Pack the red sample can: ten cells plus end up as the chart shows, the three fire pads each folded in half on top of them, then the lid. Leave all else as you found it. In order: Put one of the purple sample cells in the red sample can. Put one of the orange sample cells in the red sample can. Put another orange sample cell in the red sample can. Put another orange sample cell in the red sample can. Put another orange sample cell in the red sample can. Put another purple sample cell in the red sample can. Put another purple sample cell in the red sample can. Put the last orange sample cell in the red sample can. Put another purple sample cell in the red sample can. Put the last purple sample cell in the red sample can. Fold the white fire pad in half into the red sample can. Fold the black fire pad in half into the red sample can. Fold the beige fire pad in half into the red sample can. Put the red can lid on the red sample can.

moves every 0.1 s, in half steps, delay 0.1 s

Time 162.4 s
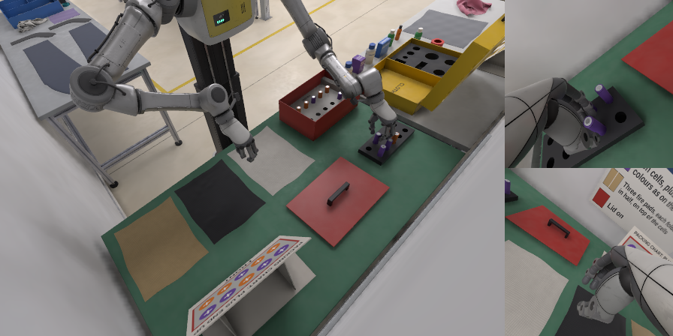C552 R473681405500600500566500425030t515527634i526573635m506574635r489543571e378597400 L607710442500600500434500575027t515471634i526428635m507427635r489457571e554658542

Lt501495500m500505500
Lt501496500i500505500m500505500
Lt501496500i500505500m500505500
Lt500499500i500505500
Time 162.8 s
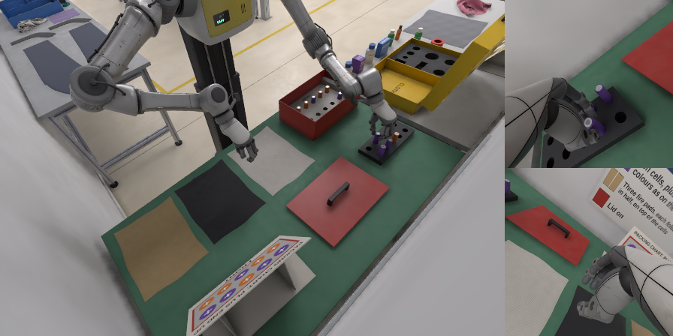C552 R473681405500600500566500425030t515527634i526573635m506574635r489543571e378597400 L607710442500600500434500575016t516466634i526433636m506434636r489457571e554658542

Lt501487496i499506498m500506497r500500499
Lt503474489i497511495m500511494r500500497
Lt503471488i497511495m499511494
Lt503474490i498513495m499512494r500500497
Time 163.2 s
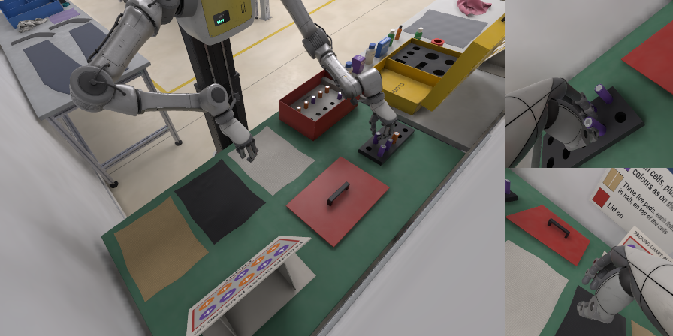C552 R474681405500600500566500425030t515527634i526573635m506574635r489543571e378597400 L607710442500600500434500575012t516463633i526434635m507435635r489457568e554658542

Lt502476491i498515495r500500497
Lt502476491m500513494r500500497
Lt502477491m500512495r500500497
L499494503t502478492i497514495m500511495r500499497
